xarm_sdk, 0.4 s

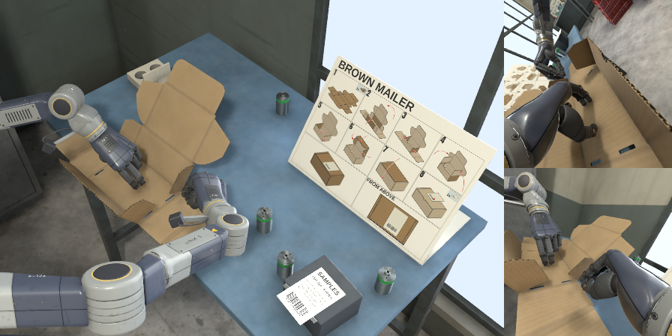R 624 -155 852, -5 61 -79, 59 66 47, 0, tips 15 41 123, 24 49 125, 6 49 125, -10 41 60, -22 41 55. L 565 17 818, 27 -3 -96, -7 100 -5, 47, tips 12 -18 123, 23 -80 125, 6 -80 125, -10 -41 64, -22 -39 58. Base. Camera 185 -862 1864, 45 49 -75, 74 -67 0
right.set_servo_cartesian([623.6, -155.3, 852.5, 149.3, -23.0, 151.1])
right.set_gripper_position(0)
right.move_thumb(14.9, 41.3, 123.3)
right.move_index(23.9, 49.4, 125.4)
right.move_middle(5.7, 49.3, 124.9)
right.move_ring(-10.3, 41.4, 60.4)
right.move_little(-21.8, 40.5, 55.1)
left.set_servo_cartesian([565.2, 17.4, 817.6, -176.9, 15.4, -175.4])
left.set_gripper_position(412)
left.move_thumb(11.7, -18.4, 123.1)
left.move_index(23.5, -79.8, 124.5)
left.move_middle(6.4, -80.1, 124.8)
left.move_ring(-9.8, -40.7, 64.4)
left.move_little(-21.7, -39.0, 58.0)
base.move(0.0, 0.0, 0.0)

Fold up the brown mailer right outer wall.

right.set_servo_cartesian([644.7, -184.8, 853.5, 158.0, -6.6, 158.3])
right.move_thumb(14.6, 43.4, 122.6)
right.move_index(23.9, 48.4, 124.7)
right.move_middle(5.8, 48.4, 123.9)
right.move_ring(-10.4, 41.7, 60.0)
right.move_little(-21.5, 40.5, 55.2)
left.set_servo_cartesian([566.4, 20.4, 801.8, -177.5, 15.0, -175.6])
left.set_gripper_position(446)
left.move_thumb(15.5, -14.8, 124.3)
left.move_index(24.0, -79.8, 125.0)
left.move_middle(6.3, -80.2, 124.8)
left.move_ring(-9.9, -40.8, 63.8)
left.move_little(-21.5, -39.0, 58.0)
base.move(0.1, -0.1, 0.0)
